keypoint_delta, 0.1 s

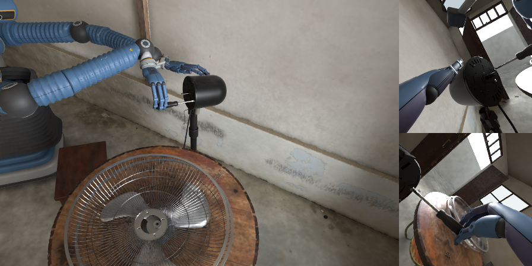R -127 752 853, 7 90 -43, 44 -41 -80, 20, tips 13 28 144, 25 63 143, 7 63 144, -10 53 138. L -20 808 1046, 49 68 -55, -74 65 15, 19, tips 62 -120 84, 32 -153 119, -16 -155 126, -23 -143 125. Camera 1616, 3 73 68, 100 -5 0

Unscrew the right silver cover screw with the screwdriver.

R491516520528472446514476476t504526497i496479492m499487494r500499499 L500512492496500499475523503t500499500i498524516m495514507r507513507
